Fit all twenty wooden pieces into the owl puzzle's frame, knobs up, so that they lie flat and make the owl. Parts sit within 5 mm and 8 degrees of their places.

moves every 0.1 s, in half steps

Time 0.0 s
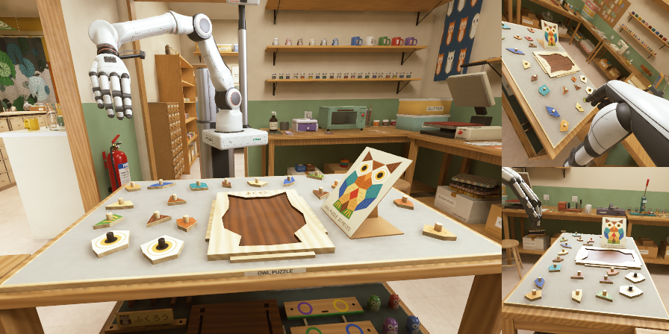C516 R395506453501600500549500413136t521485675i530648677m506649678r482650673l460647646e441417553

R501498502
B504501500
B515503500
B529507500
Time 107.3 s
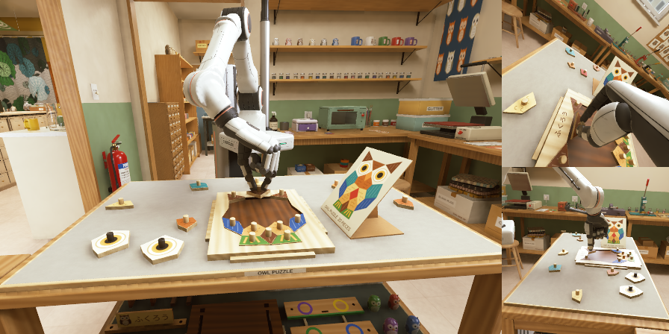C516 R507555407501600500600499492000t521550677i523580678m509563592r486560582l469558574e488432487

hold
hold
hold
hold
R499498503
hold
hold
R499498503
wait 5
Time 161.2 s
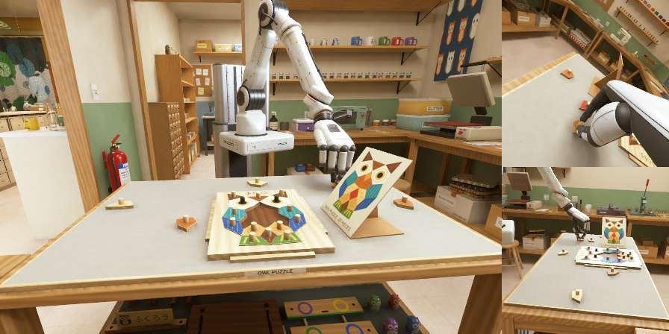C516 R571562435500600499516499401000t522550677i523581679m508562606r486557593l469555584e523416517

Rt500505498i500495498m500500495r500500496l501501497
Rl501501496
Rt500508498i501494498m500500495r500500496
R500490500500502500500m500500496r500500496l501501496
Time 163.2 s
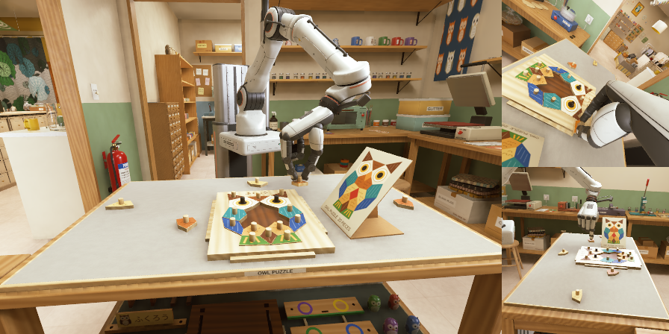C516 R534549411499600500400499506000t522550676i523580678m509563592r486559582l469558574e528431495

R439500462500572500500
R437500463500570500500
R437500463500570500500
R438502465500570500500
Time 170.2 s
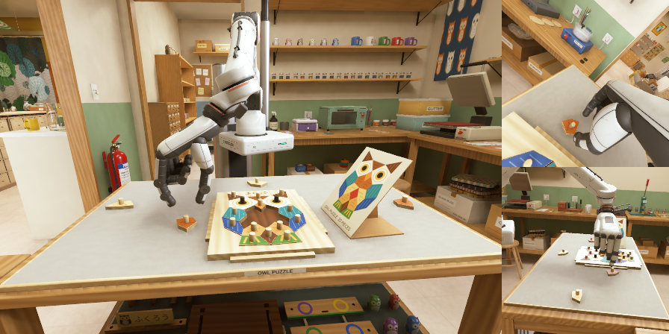C516 R462553379499600500403499476025t521534677i522599678m509562605r486557593l470555584e497438481

R497500499498496501500
hold
hold
hold
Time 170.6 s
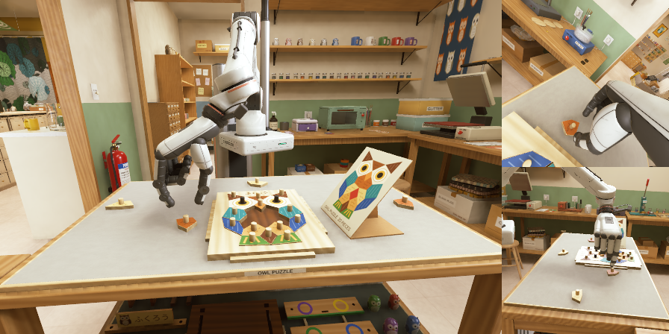C516 R462553379499600500403499476025t521534677i522599678m509562605r486557593l470555584e497438481

R499508498t500504500i500497500
R500518493t500506500i500495500
R500526493t500506500
R501526494t500505500i500495500
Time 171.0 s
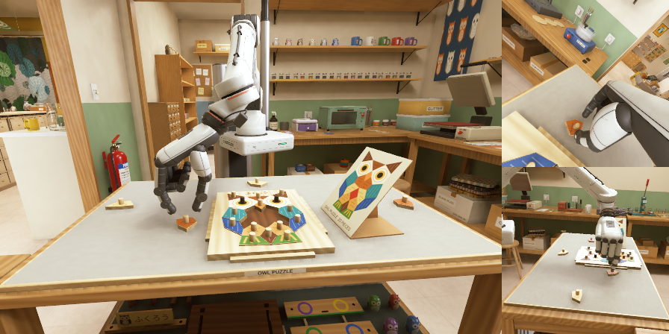C516 R462558377499600500403499476017t521540677i522595678m509562605r486557593l470555584e497440479

R501522497499498498500t500505500i500495500
R499516498t500505500i500495500
R498508501t500505500i500495500
R501502502t500505500i500495500
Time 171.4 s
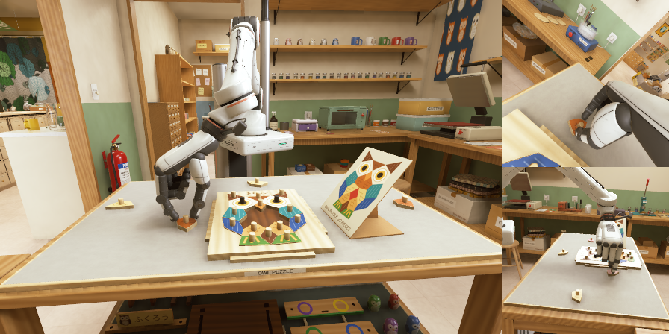C516 R462561376499600500403499475008t521546677i522589678m509562605r486557593l470555584e497443477

R501500502t500505500i500494500
Rt500505500i501494500
Rt500505500i501494500
Rt500506500i501494500
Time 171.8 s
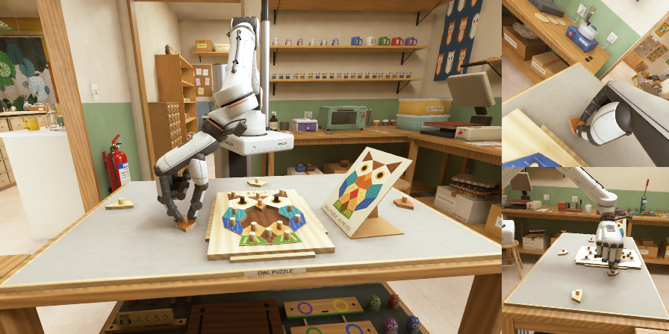C516 R462561376499600500403499475000t522551677i523582679m509562605r486557593l470555584e497443477

Rt500502499i500498499
Rt500506498i500494498m500500498r500500498l500500498
Rt501507497i501494497m500500495r500500496l501500496
Rt500508498i501493498r500500496
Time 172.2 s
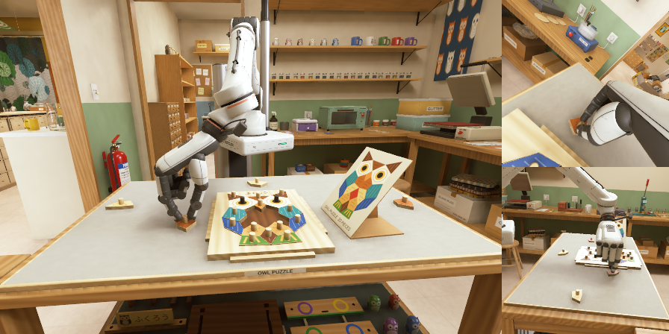C516 R462561376499600500403499475000t521552677i522582678m509562603r486557591l470555582e497443477

R499496503t501507498i501493498m500500495r500500496l501501496
R499488503500496500500m500500496r500500496l501501496
R502478503500488500500m500500496r500500496
R505472504500472500500m500500496r499501496l500501497
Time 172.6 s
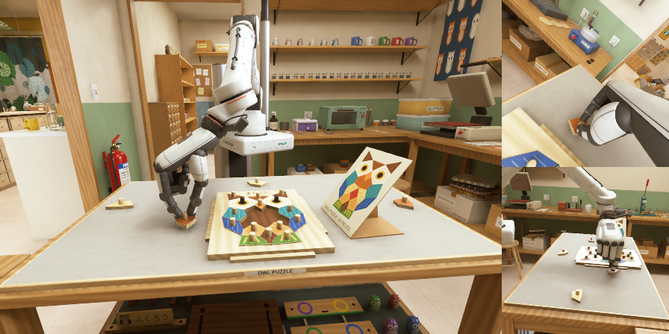C516 R462559376499600500404499471000t521552677i523582678m509562597r487557586l471557577e496441478

R508470505500456500500m500500496r499501497
R515466505500444500500m500500496r499501497l500501498
R523466507500436500500
R533472508499430498500m500501498r500502498l500501499
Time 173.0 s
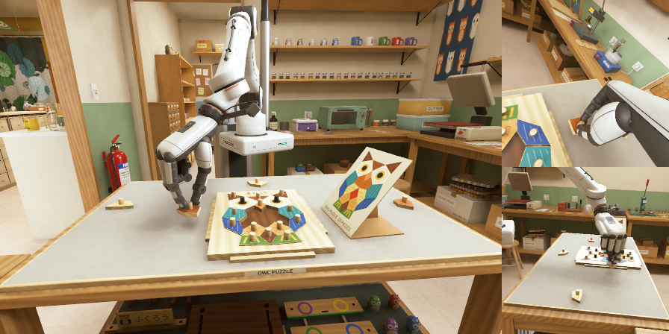C516 R466553377499600500428499431000t521552677i523582678m509563592r486558583l469558575e495431487

R537480510499430498500
R531486509499442498500
R526490508499456498500
R521494508499462498500
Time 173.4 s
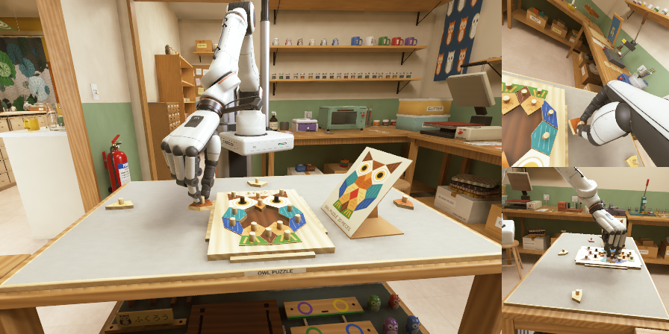C516 R473550379499600500461499408000t521552677i523582678m510564591r486559582l469559574e492426493

R520494506499468498500
R518496506499472498500
R515498505501476497500
R512498504501478497500
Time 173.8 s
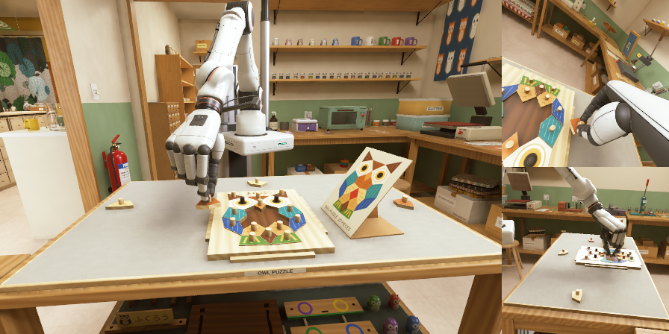C516 R476550379499600499478499402000t521552677i523582678m510564591r486559582l469559574e491425495

R515498505499478498500
R515498505499478498500
R515498505501476497500
R515498505501474497500
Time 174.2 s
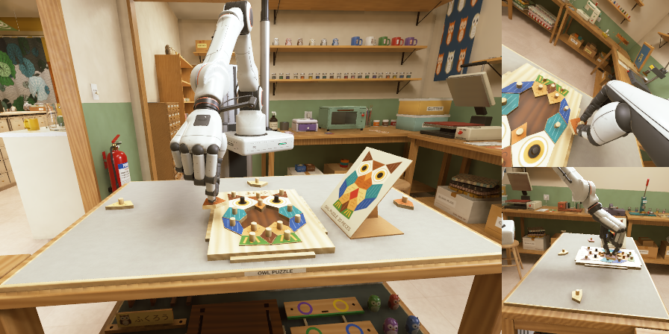C516 R479550380500600499498499400000t521552677i523582678m510564591r486559582l469559574e490425495

R518498506499472498500
R522498505499466498500
R526498505499458498500
R528498506500452500500
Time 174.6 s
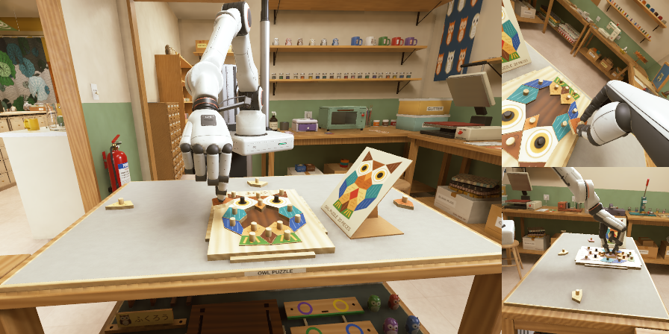C516 R484550381500600499525499403000t521552677i523582678m510564591r486559582l469559574e488426494

R534498509502444499500
R540498511501436497500
R542500511501430497500
R542498511501428497500
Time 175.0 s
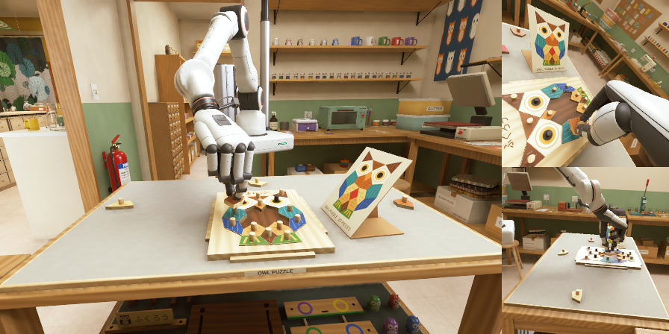C516 R491549382500600498562499422000t521552677i523582678m510564591r486559582l469559574e486430490

R542500511503428498500
R541502512503430498500
R538504512503436498500
R532506511503442498500
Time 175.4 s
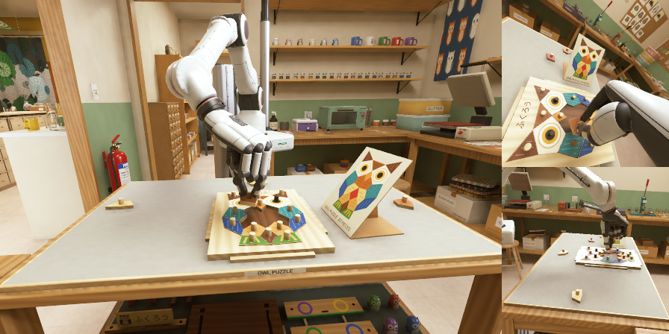C516 R501550384501600499595499468000t521552677i523582678m510564591r486559582l469559574e485439481

R524512509503452498500
R514516508503462501500
R509518506503476501500
R505518504
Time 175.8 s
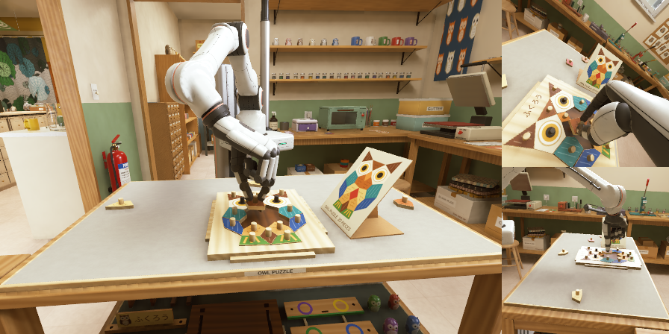C516 R504553384501600499600499491000t521552677i523582678m510564591r486559582l469559574e486447475

R499512503502498499500
R499504503
R499500503
hold
hold
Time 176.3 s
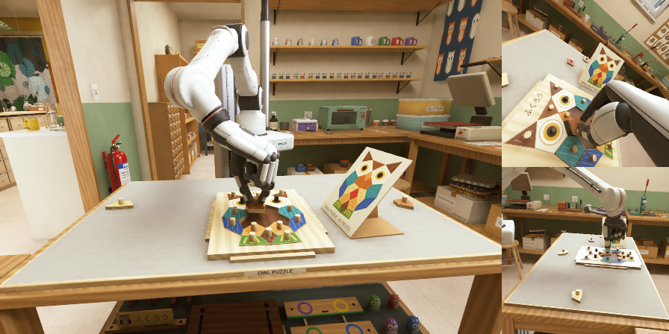C516 R504555385501600500600499492000t521552677i523582678m510564591r486559582l469559574e486449474

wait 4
R501500502500502500500
R501504502498504501500
R502508503
R502508503
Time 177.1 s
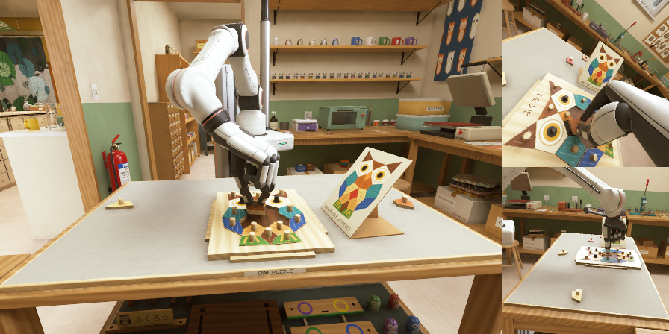C516 R504556384501600500600499490000t521552677i523582678m510564591r486559582l469559574e486448474

R499508503
R499508503
R499506506
R498504508
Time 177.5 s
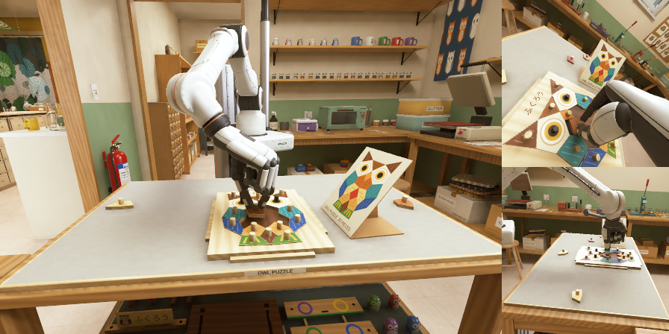C516 R504558385501600500600499490000t521552677i523582678m510564591r486559582l469559574e486449474

R495500510500502500500
R495498510
R496498509500502500500
R498500508
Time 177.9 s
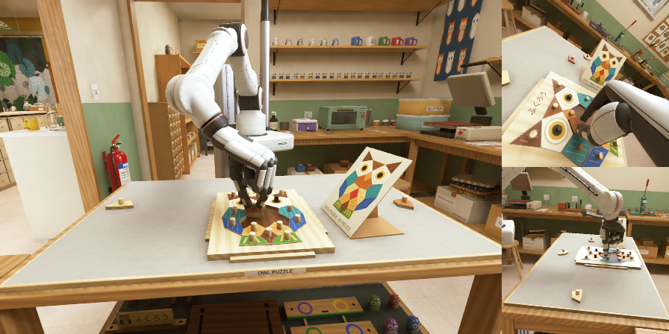C516 R503559386501600500599499489000t521552677i523582678m510564591r486559582l469559574e485448475

R499500506
R499500506
R499500503
hold
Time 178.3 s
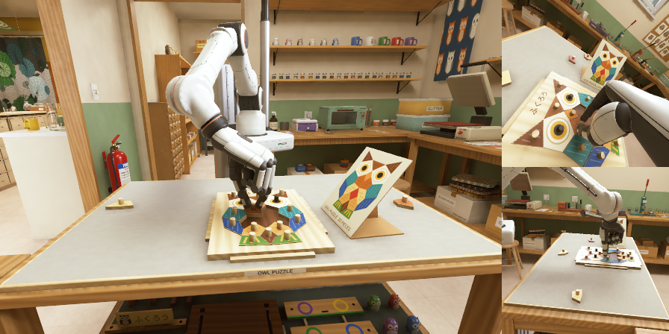C516 R503559387501600500599499489000t521552677i522582678m510564591r486559582l469559574e485448475

hold
hold
R500500504t501503499i501496499
Rt501500500i500499500
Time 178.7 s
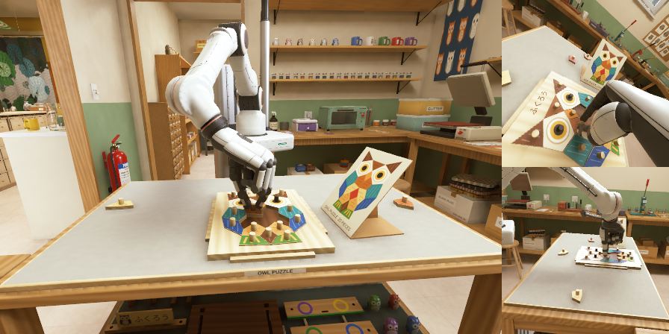C516 R503559387501600500599499489000t521552677i523582678m510564591r486559582l469559574e485448475

Rt500499500i500501500
Rt500498500i500502500
R501498502t500498500i500502500
R501494502t500497500i499503500
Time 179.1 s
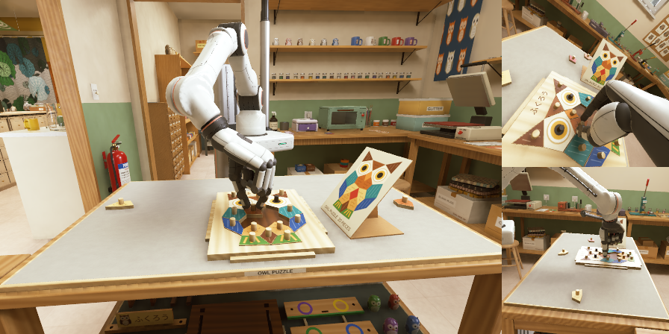C516 R503559387501600500599499489002t521550677i523584679m510564591r486559582l469559574e485448475

R502480503t500492500i499508500m500500503r500499503l501498503
R507466507499496498500t500488500i499512500m500496506r500500505l501497504
R524462520497486499500t500487500i499513500m500497507r500499504l500499503
R544466536498476501500m499500503r500499503l500499502
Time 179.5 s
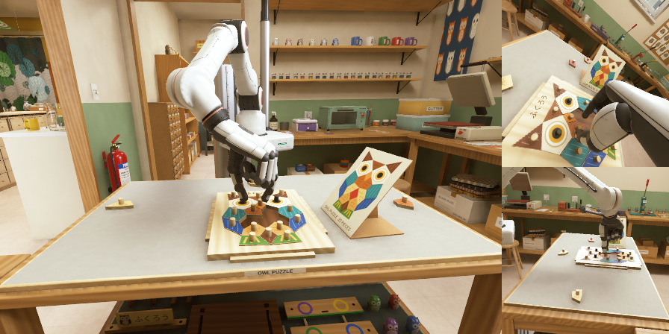C516 R504555388501600499600498491016t521540677i522593679m510561596r486559586l470556578e486444477

R564478554498466501500m499500503r500500503l500500502
R578492565496458500500m500500503r500500503l501500502
R587498568496458498500m500500503r500500503l501500502
R589498565497462499500m500500503r500500503l501500502
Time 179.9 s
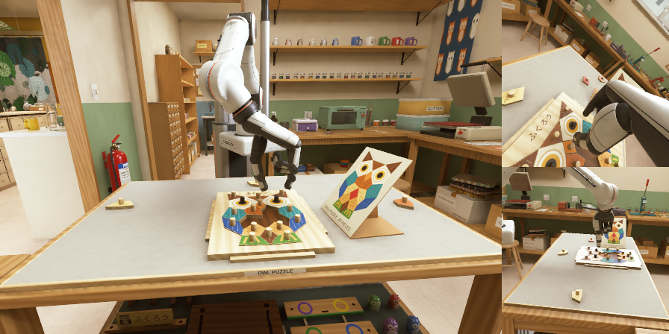C516 R518552399502600496598499518025t521534677i521600679m509561600r486558589l469556580e494438481

R592498561497464499500m500500503r500500503l500500502
R593498560498468497500m500500503r499500503l500500503
R596498556498472497500m500501503r500499502
R596500553498474497500
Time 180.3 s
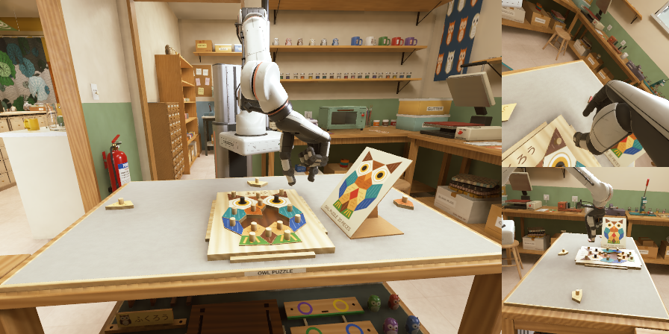C516 R540552414504600493590500544025t521534677i521600679m509561604r486558593l469556584e504433485

R598498552498476497500l501500501
R598498548498480497500
R600498539498482497500
R605498529498484497500
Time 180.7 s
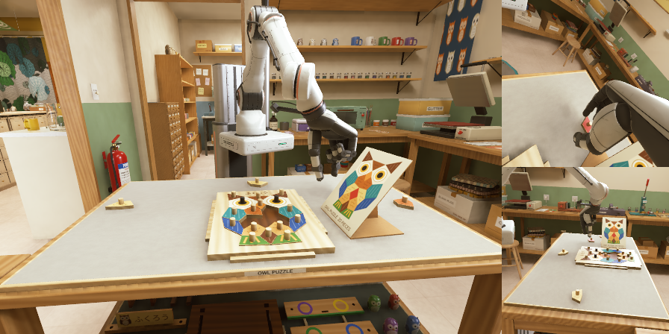C516 R562552424506599492581500558026t521534677i521600679m509561605r486557594l470556584e514431489

R605498510498486497500
R606498496497486495500
R604500485497486495500
R601500477497488495500
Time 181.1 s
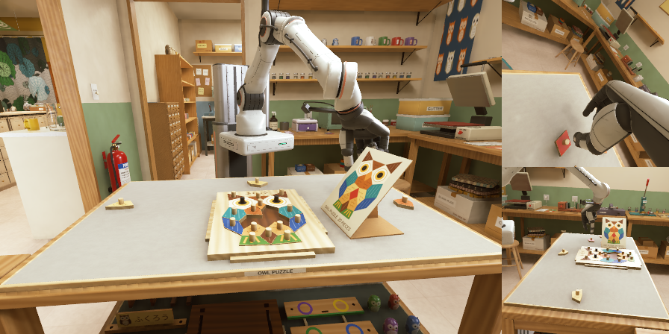C516 R585551424509599491574500567026t521534677i521600679m509561605r486557594l470556584e525437486

R592500459497492495500
R580500443497496495500
R558500434497500495500
R539498434497500495500
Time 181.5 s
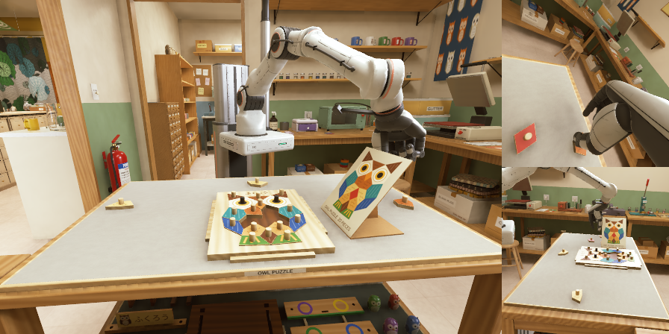C516 R602552414510599491571499570025t521534677i521600679m509561605r486557594l470556584e534452479

R519498443497500495500
R512500455495502496500
R507504470495502496500
R505508481
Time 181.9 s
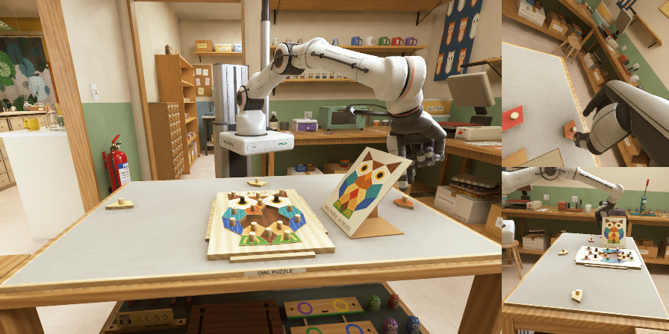C516 R608552403513599489571499570026t521534677i521600679m509561605r486557594l470556584e536465473

R500506488
R499502494
hold
hold
hold
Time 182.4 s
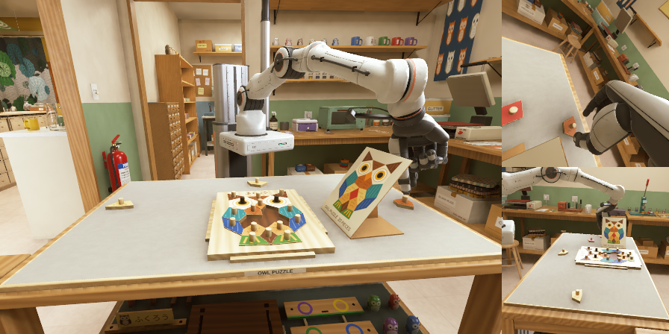C516 R608553401513598488571499570026t521534677i521600679m509561605r486557594l470556584e536467472

hold
hold
R497498502
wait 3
R498508504t500506500i500493500
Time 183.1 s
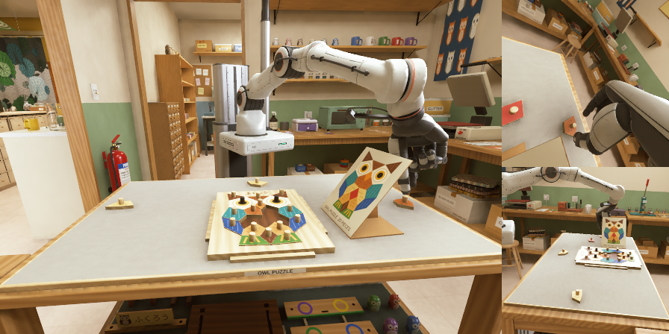C516 R608553401513598488571499570026t521534677i521600679m509561605r486557594l470556584e536467472

R497518507
R497524507t500506500i500492500
R498524504t500505500i500492500
R498524504t500505500i501492500
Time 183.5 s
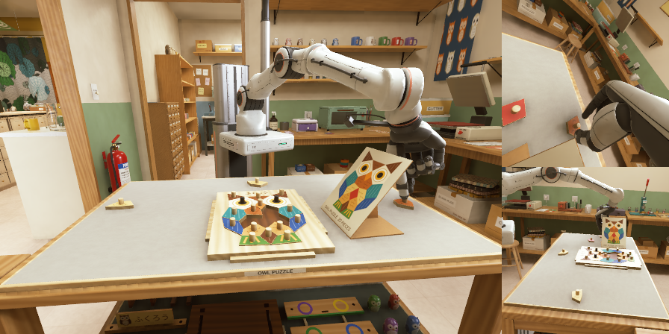C516 R607557402513598488571499570015t521540677i521592679m509561605r486557594l470556584e536468472

R499518503t500505500i501492500
R499510503t500505500i501492500
R498504501t500505500i501492500
Rt500505499i501492499
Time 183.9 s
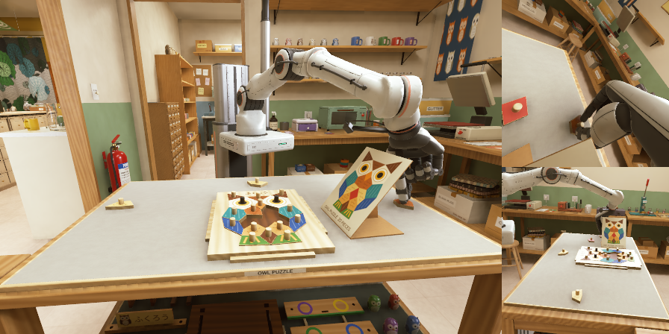C516 R608561402513598488571499570004t522546677i523582679m509562605r486557594l470556584e536469472

R498498501t500505500i501493499
Rt500503499
Rt500507498i501492497m500500496r500500497l500500497
Rm500499495r500500496l501500496
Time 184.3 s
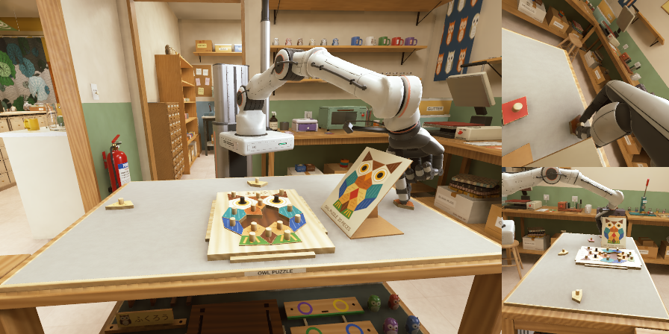C516 R608561402513598488571499570001t521548677i523578679m509562604r486557593l470556584e536469472

Rt501510498i501491498r500500496
Rm500500495r500500496l501501496
Rt502509498m500500495r499500496
R498496501m500500496r499500496l500501497
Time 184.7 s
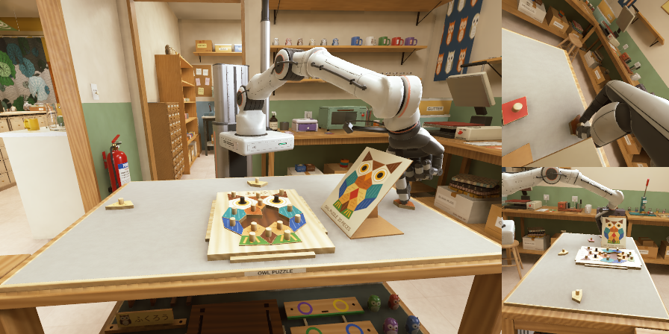C516 R608561402513598488571499570000t521548677i523577679m509561598r486557588l470557579e536469472

R498484504500502500500m500500496r500501496l500501497
R495468508500506500500
R491446512498514501500m500501497r500501497l500501497
R485428518498522501500
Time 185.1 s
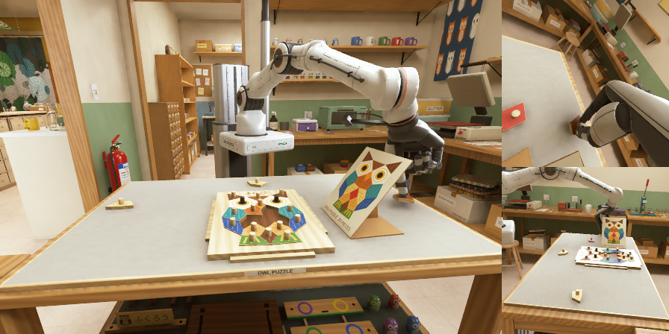C516 R607557403513598488574499567000t521548677i523577679m509561594r486558584l470558576e535461474

R482410525500532500500m500502498r499502498
R479404527501538502500
R471418530499546503500
R462438533499554503500
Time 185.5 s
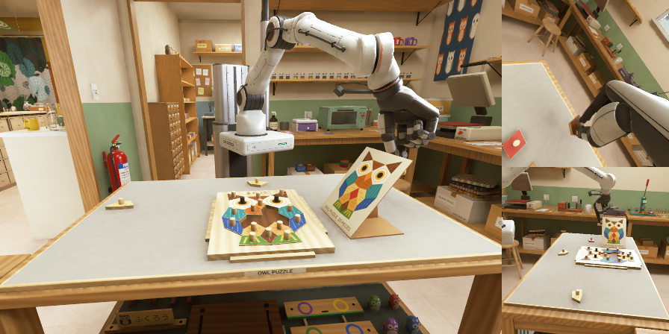C516 R602537408507598484591501542001t521548677i523577679m509563591r486559581l469558574e528437487

R450458533501562502500
R440474532501568502500
R429488530499572503500
R421492525500572504500
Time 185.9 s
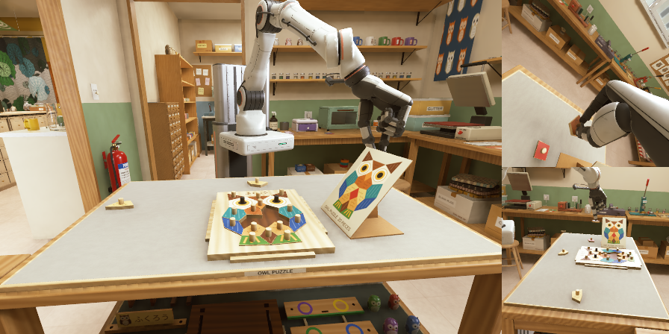C516 R589531415497599484600502492001t521548677i523577679m509563591r486559581l469558574e519420506

R416494517500568504500
R415496508500564504500
R419498503502558503500
R429500499502552503500
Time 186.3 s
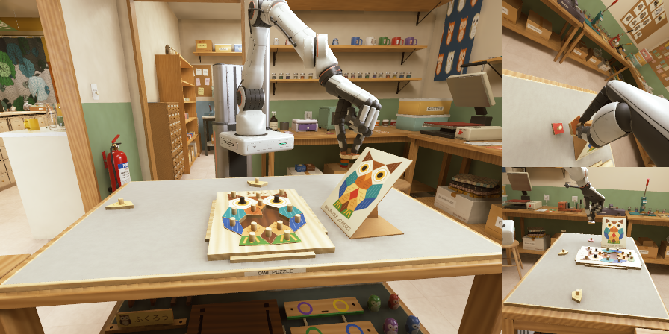C516 R573531418490599488587504451001t521548677i523577679m509563591r486559581l469558574e512413519

R437500497500546504500
R443502491501542506500
R447504483503540505500
R449506475502542503500
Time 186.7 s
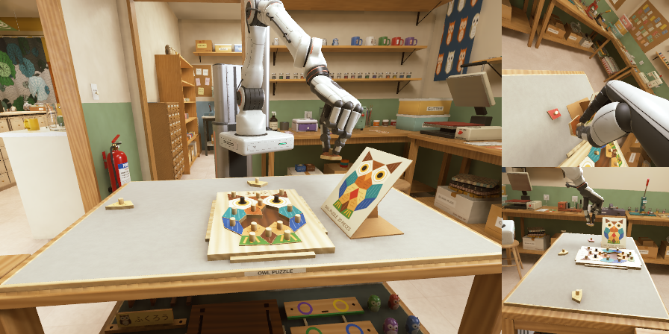C516 R559531417486599495565506424001t521548677i523577679m509563591r486559581l469558574e510411522

R452506471500542504500
R452508468500542504500
R450510465502546503500
R440516460502554503500
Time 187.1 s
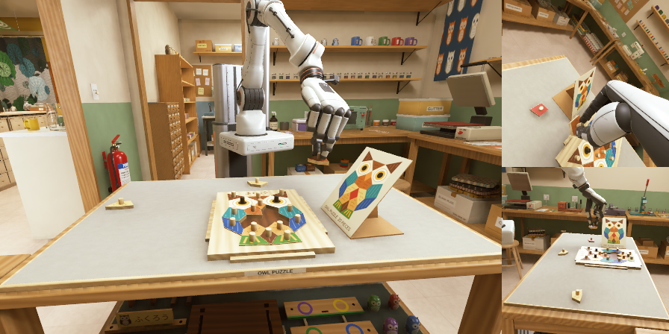C516 R548533410485599503533508406001t521548677i523577679m509563591r486559581l469558574e511412519

R431520453502562503500
R425524450502568503500
R420528446502570503500t503509497i501493497r500501500
R418534447502572503500
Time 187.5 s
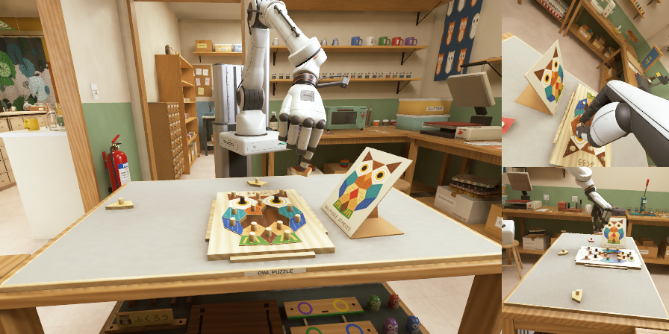C516 R533538401490599513484511402001t521548677i523577679m509563591r486560581l469558574e512417509

R419540449502572503500
R422540454501568502500
R428540460501560502500
R441536469501550502500
